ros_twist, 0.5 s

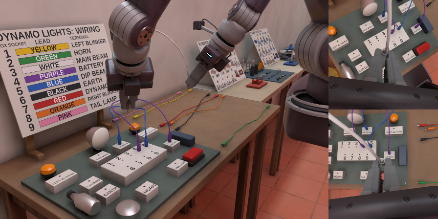R 412 88 254, 57 11 -81, 17 -98 0, 11. L 446 325 248, 44 -37 -82, -64 -77 1, 11. Base. Camera -14 809 468, 55 -76 -34, -81 -59 0

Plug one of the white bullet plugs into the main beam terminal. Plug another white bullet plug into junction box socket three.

right_twist: {linear: {x: 0.004, y: -0.002, z: -0.001}, angular: {x: 0.00, y: 0.00, z: 0.00}}
right_gripper: {position: 0.000}
left_twist: {linear: {x: 0.004, y: -0.002, z: -0.001}, angular: {x: 0.00, y: 0.00, z: 0.00}}
left_gripper: {position: 0.000}
cmd_vel: {linear: {x: -0.030, y: 0.022}, angular: {z: 0.001}}
